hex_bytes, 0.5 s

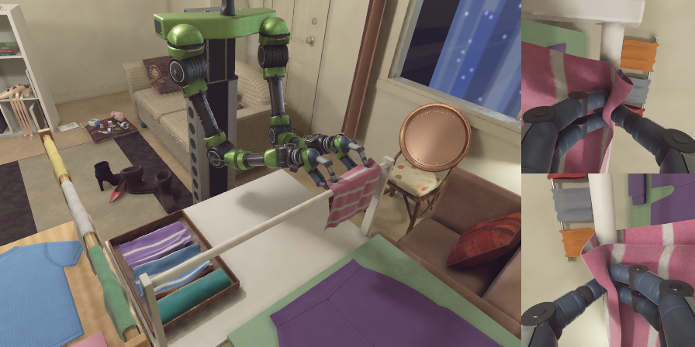R 265 637 835, 59 14 -80, -8 99 11, 0, tips 0 -7 143, 12 9 145, -12 11 145. L 391 637 931, 59 14 -79, 8 -99 -11, 0, tips 0 8 143, 12 -8 145, -12 -8 145. Base. Camera 1004, 3 59 80, 100 -5 0

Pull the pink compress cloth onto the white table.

7FE8017F6800800800FFF8008008008008008008008008008018047FD800800800FFF800800800800800800800800800800800800
